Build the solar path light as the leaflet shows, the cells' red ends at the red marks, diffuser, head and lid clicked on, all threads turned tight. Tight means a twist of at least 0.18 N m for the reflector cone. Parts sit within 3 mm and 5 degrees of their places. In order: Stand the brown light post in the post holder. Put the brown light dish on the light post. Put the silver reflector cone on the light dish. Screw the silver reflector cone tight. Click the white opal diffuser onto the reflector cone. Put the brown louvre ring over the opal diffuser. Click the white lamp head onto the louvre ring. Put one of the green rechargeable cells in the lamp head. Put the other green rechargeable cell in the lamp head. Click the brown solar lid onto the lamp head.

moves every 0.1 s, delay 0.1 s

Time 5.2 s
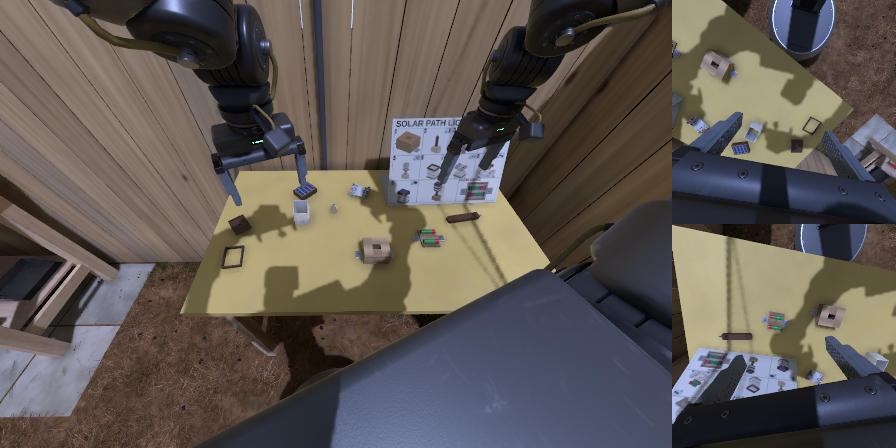C551 R568583350500600500408500461110e603487303 L466575326500600500408500461110e435481269

hold
L497500498500498500500
L492500494500496500500
L482501489500492500500
L473502483500488500500
L464502477500484500500
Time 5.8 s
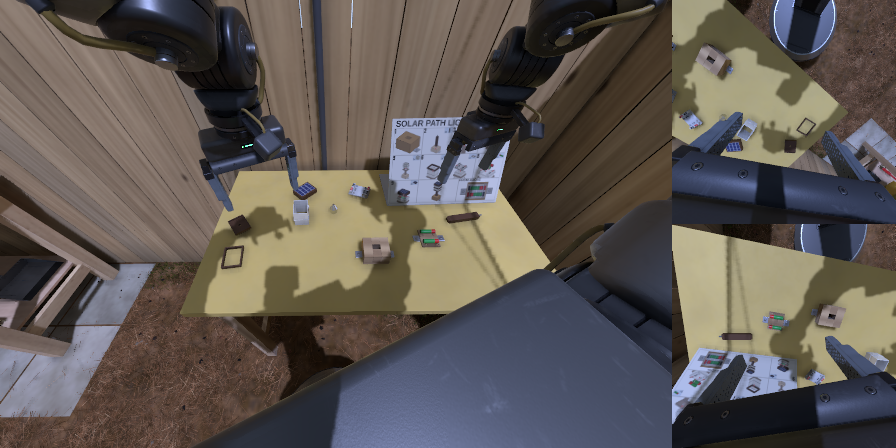C551 R568583351500600500408500461110e603487303 L461575323500600500411500453110e432480267

L457502473500481500500
L454503471500479500500e451497483
L454503471500478500500e444504484
L453503471500478500500e445506482
L453503471499479500500e448509479
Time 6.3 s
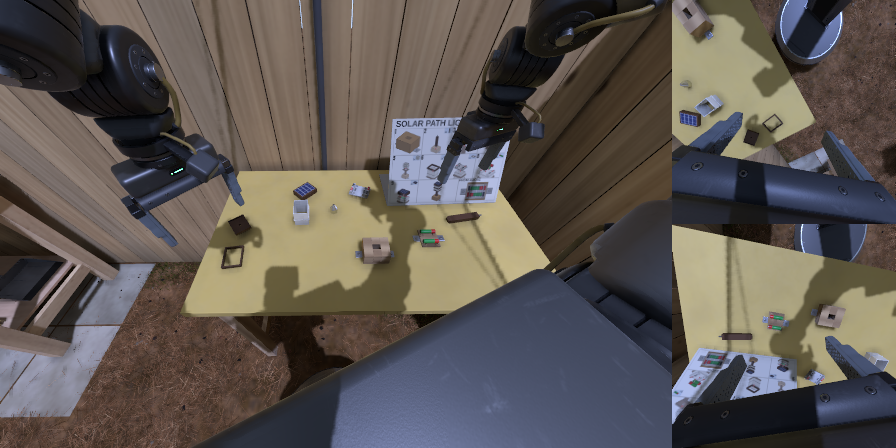C551 R568583351500600500408500461110e603487304 L439576309500600500434501425110e409478259

L457502472499480500500e453509478
L463502475500482501500e461509479
L471502481500486501500e470509484
L481502488499491501500e479509490
L490501494499495500500e489506495
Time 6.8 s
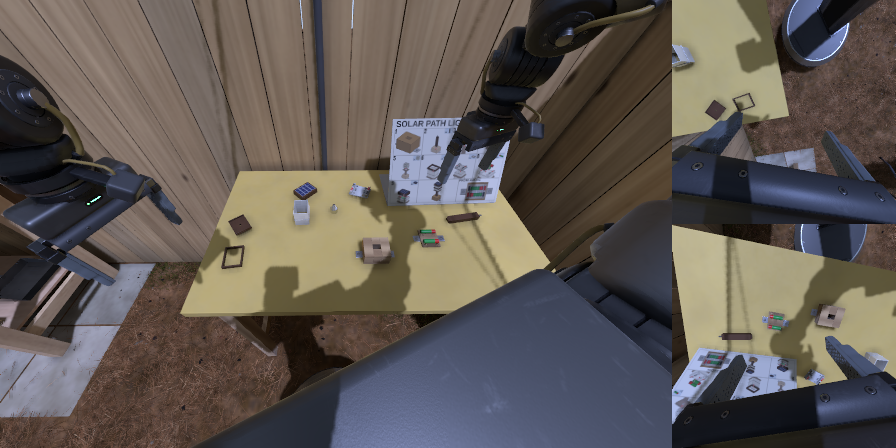C551 R568583351500600500408500461110e603487304 L419578297500600501460501408110e386483249

Le496502498
hold
hold
hold
hold
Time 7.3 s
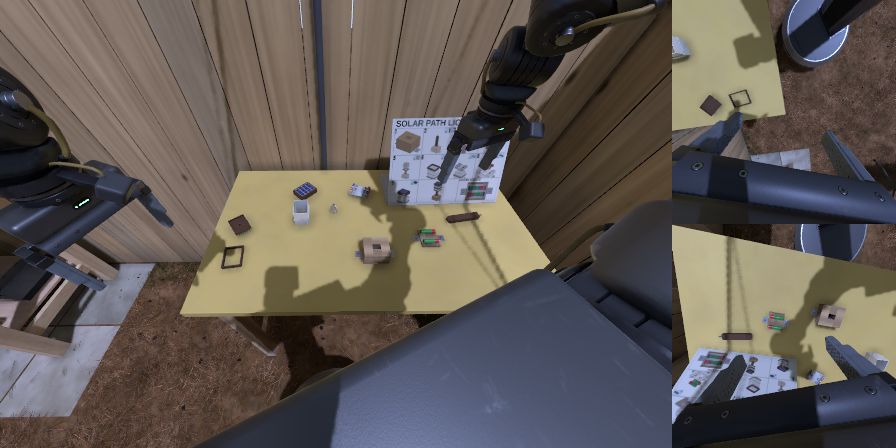C551 R568583351500600500408500461110e603487304 L418578296500600500463500407110e382484247

R502500500
R505499500501501501500
R509499500501501502500
R512500499501502503500
R515501499502502503500
R518502498502502503500e518507487
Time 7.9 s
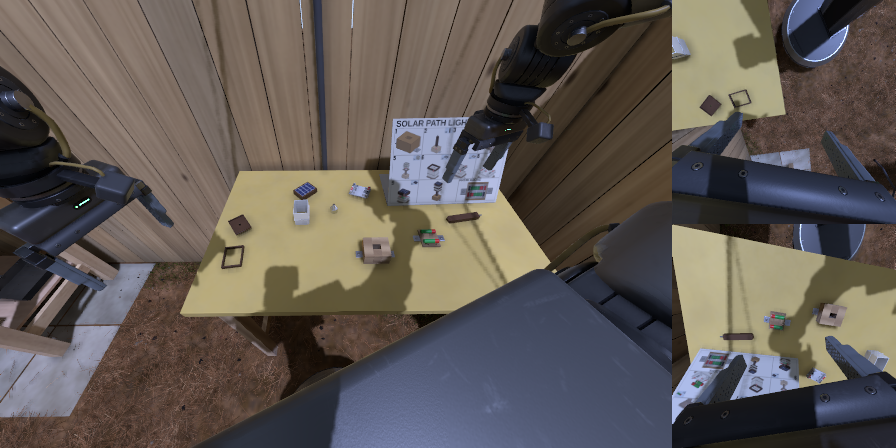C551 R572583350498600501407498463110e607488301 L418578296500600500463500407110e383484247

R520503498502503504500e520508485
R521505497502503505500e524512483
R521508496502502506500e527518482
R520511495502502507500e528521482
R519515494502501508500
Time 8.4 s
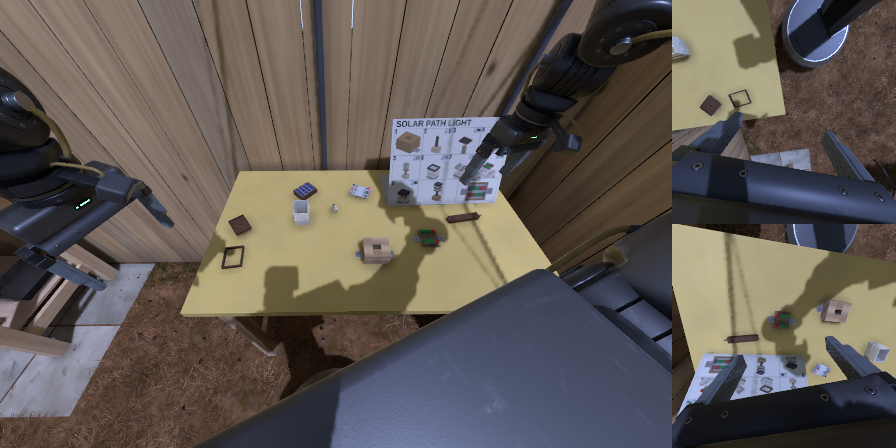C551 R582585349489599505406492467110e619495293 L418578296500600500463500407110e383484247

R516518494502500508500
R512522493501500509500e527534487
R507525493501499509500e526538489
R502528494501497509500e524541492
R496530495501495510500e521543496
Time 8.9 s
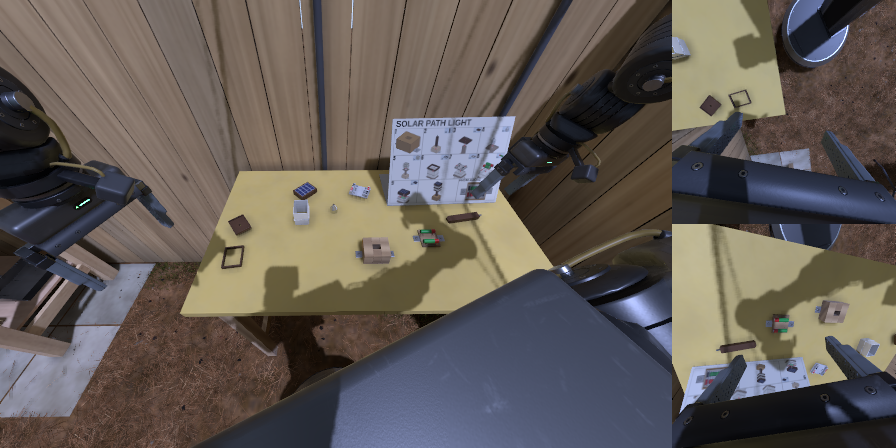C551 R589595346473596508409477467110e634511285 L418578296500600500463500407110e383484247

R489531495501493510500e518545500
R481532496502491510500e514545504
R475531497502489509500e509545510
R470530498502488508500e504544516
R465527500502486508500e500541521
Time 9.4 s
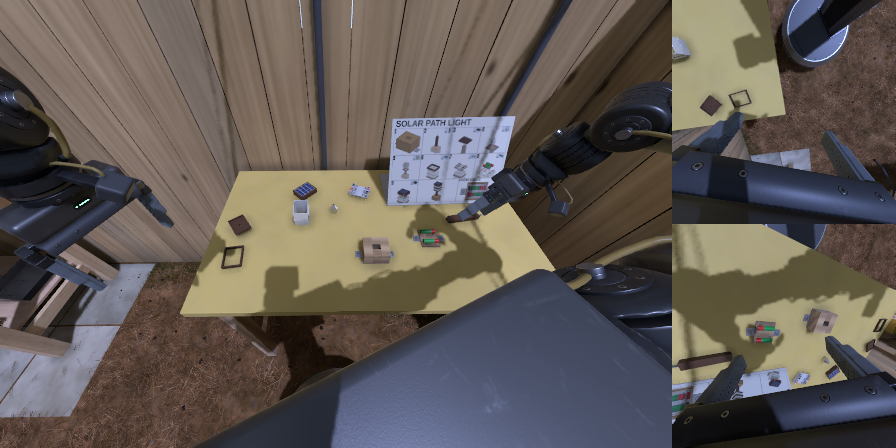C551 R582612343455589505420463454110e642534286 L418578296500600500463500407110e382484247

R461524500503485507500e494537525
R459522501504483506500e491533529
R459517501505482504500e488527531
R460514501506481503500e485522531
R461511501506481502500e482516533 Le501500501
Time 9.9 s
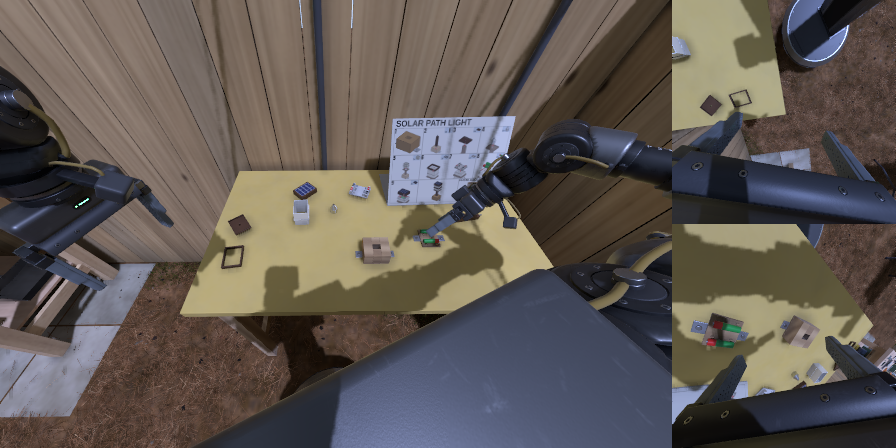C551 R562624344445584496441458431110e639552299 L418578296500600500463500407110e383484247

R464508502507481501500e480510534
R465504504508479499500e477502537
R469503503508480497500e475497534
R476501505509482496500e477491530 L499500500e500501500
R481500504509482495500e477487527 Le500501500
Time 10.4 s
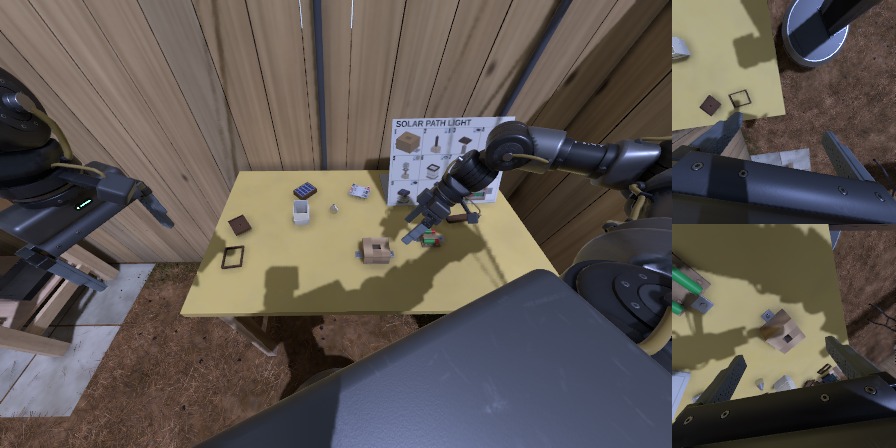C551 R544628345448585487470468410110e628557317 L418578296500600500463500407110e383484247

R486498506509484495500e479484523
R490496507508485494500e479481521
R493495509508486494500e480479518
R496495510508487494500e480479515
R498494509508489494500e484479511
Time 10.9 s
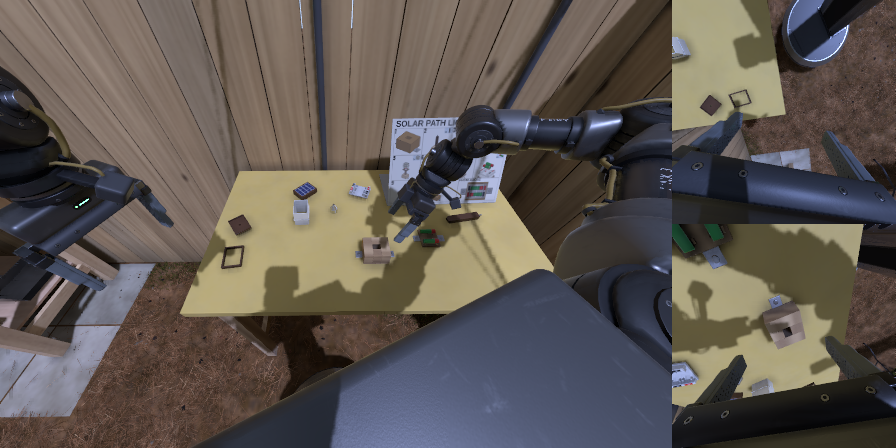C551 R537627349461591487496484401110e617548329 L418578296500600500463500407110e383484247

R501494509507490493500e485481510
R503494508506492494500e487481507
R503494508506493495500e489482505
R503494507505494495500e491485504
R503495506504496496500e491489503
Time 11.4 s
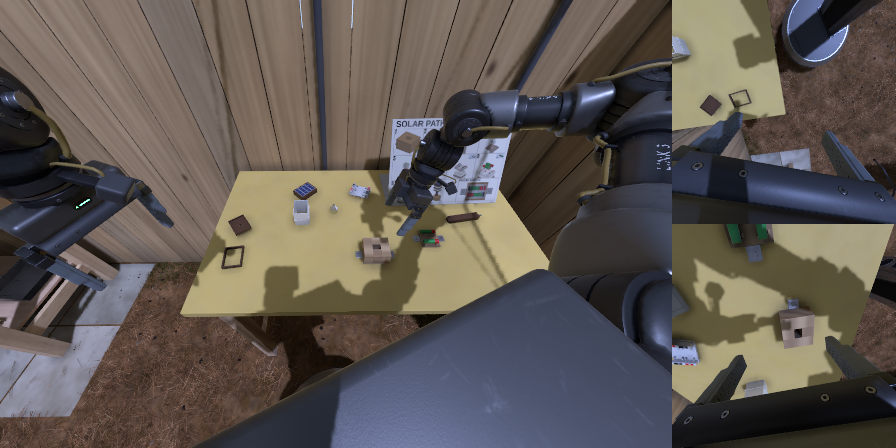C551 R538624354472596493512496401110e610538333 L418578296500600500463500407110e383484248

R502496505503497497500e496490501
hold
hold
R500500500
hold
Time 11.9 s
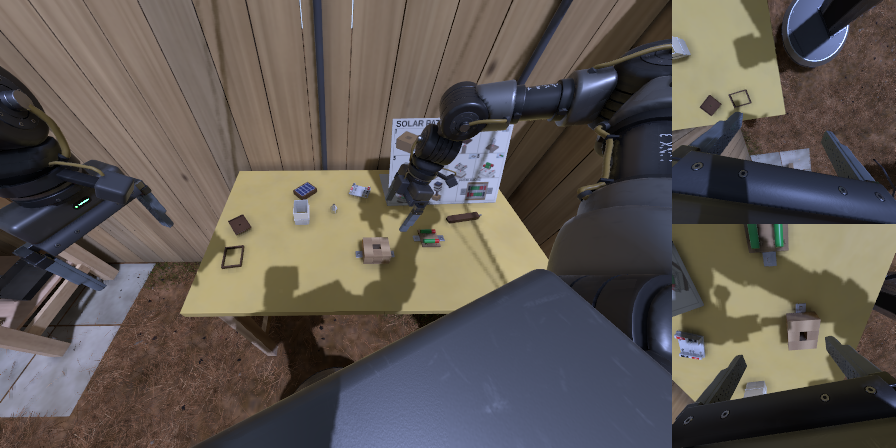C551 R539623356477597496517500401110e607534334 L418578296500600500463500407110e383484247

hold
hold
B500500495
B500500485
R501500500 B500500471
R503500500 B500500457
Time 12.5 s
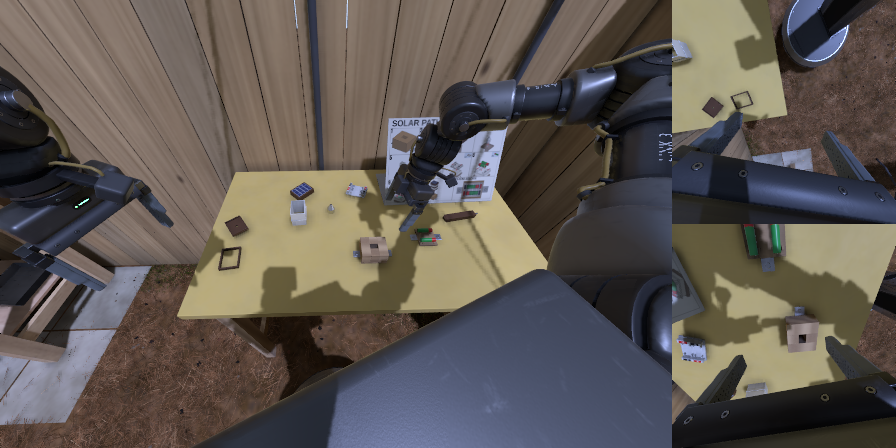C551 R539622356477597496516500401110e606534335 L418578296500600500463500407110e383484246

L503499501 B500500445
B500500436
R501500499 B500500429
L500500500 B500500425
B500500424
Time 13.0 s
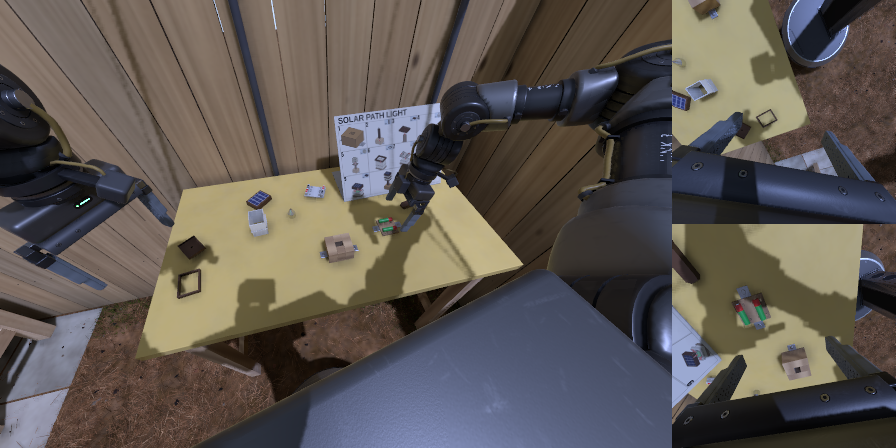C551 R539623356477597496516500401110e604534337 L418578296500600500463500407110e382484244

L500500500500501500500 B500500424
B500500428
B500500435
L499500499 B500500444
B500500455
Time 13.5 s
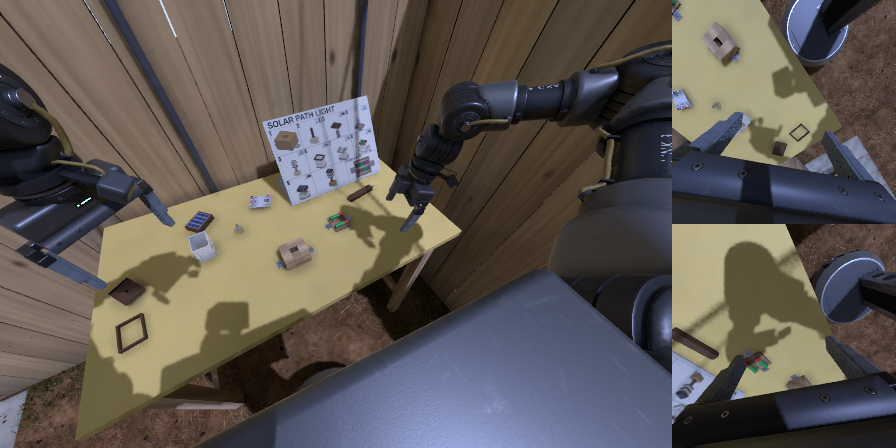C551 R539623356477597496516500401110e605534336 L418578297500600500462500407110e382484245

L498500498 B500500468
R498499500 B500500482
L498500499500499500500 B503500494
R498500500 B514500500
B530500502
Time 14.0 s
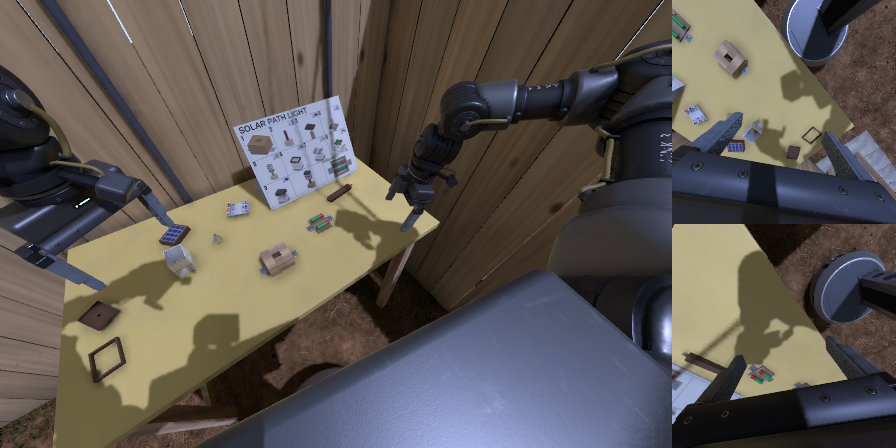C551 R539622356477597496516500401110e607534334 L418577296500600500463500407110e382484248

L498502504 B544500502
B552500502
B554500502
B551500502
B540500502
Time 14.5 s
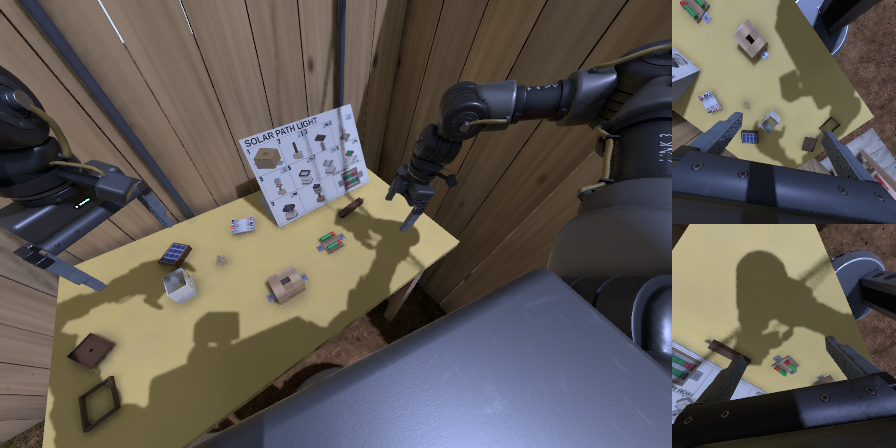C551 R539623355477597496516499401110e609534330 L418578296500600499463499407110e384484244

B524500501
B509500503
B501500514
B499500528
R498499499 B500500535
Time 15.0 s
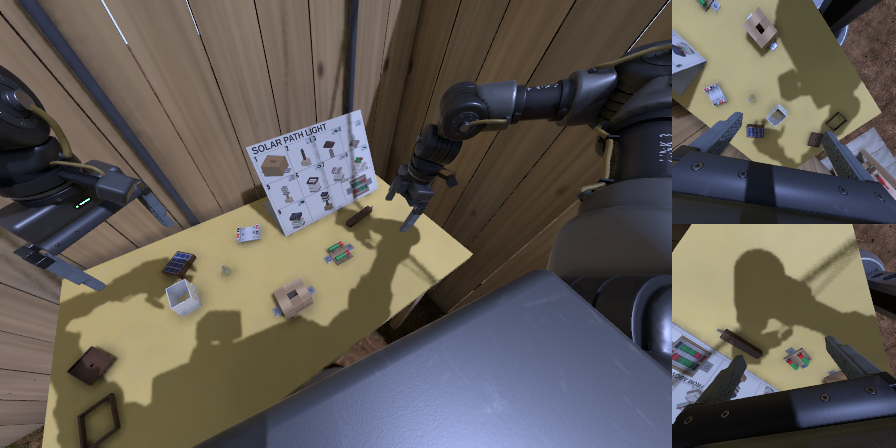C551 R539623356477597496516500401110e608534333 L418577296500600500463499407110e382484249

R496500502 L496502501 B500500526
hold
L501500501
hold
hold
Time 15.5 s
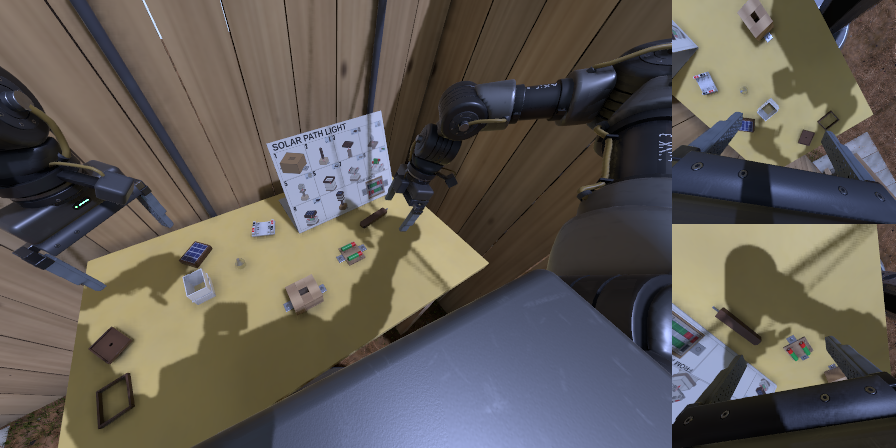C551 R539622356477597496516500401110e607534334 L418578296500600500463500407110e383484247

hold
R498500500
hold
hold
hold
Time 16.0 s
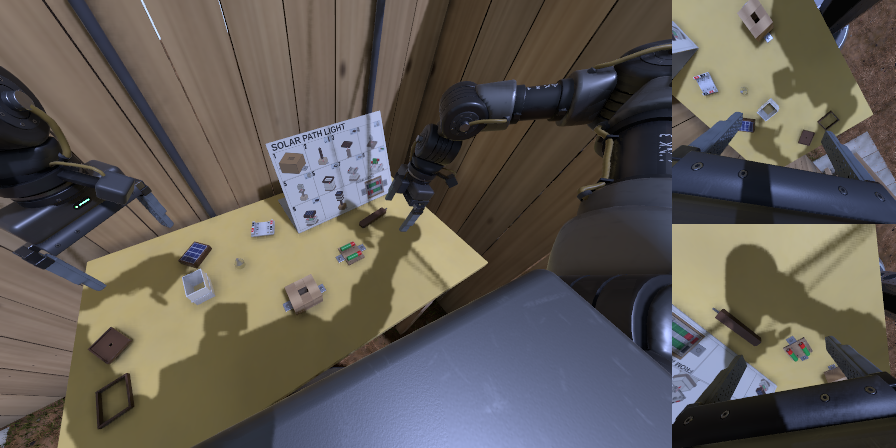C551 R539623356477597496516500401110e608534334 L418578296500600500463500407110e383484247

hold
R499502504499498502460
R497506510497495504460e499511503
R496511518495490508460e496518506
R495516526492487511460
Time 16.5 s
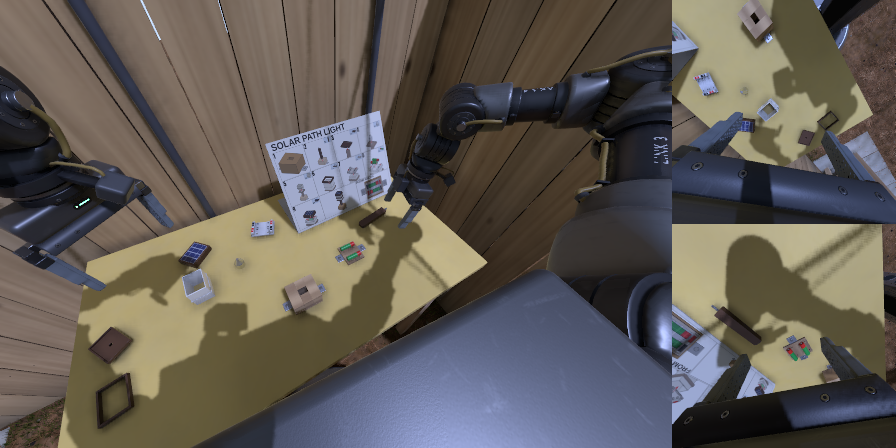C551 R538624358473596492521498402090e608536335 L418578296500600500463500407110e383484248

R495519533491484515461
R494521537491482518500
R493521537492482519500
R493520535493484519500
R495516528495488516500
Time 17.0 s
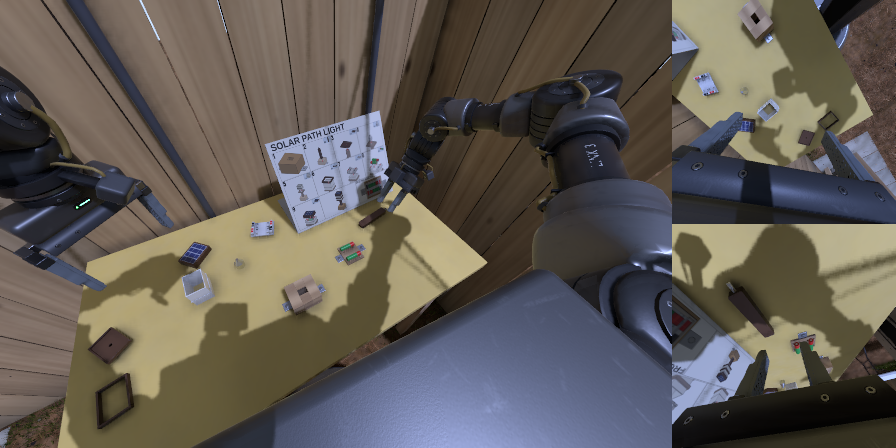C551 R535634376453582466551494414044e595546344 L418578296500600500463500407110e382484247

R497512522497492513500
R498506514499495508500
R499503507500497505500
R499501503500499502500
hold
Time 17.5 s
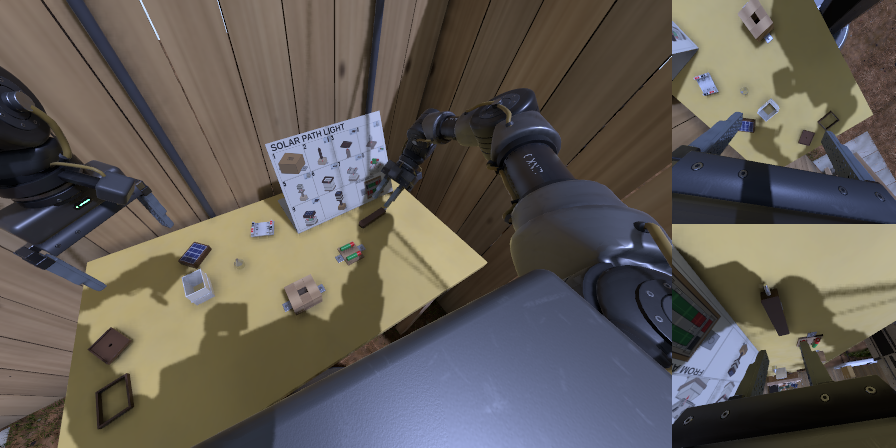C551 R534639384445571457562500421044e577556351 L418578296500600500463500407110e383484248

hold
R500501500500500500500
hold
R500500500
R500500500
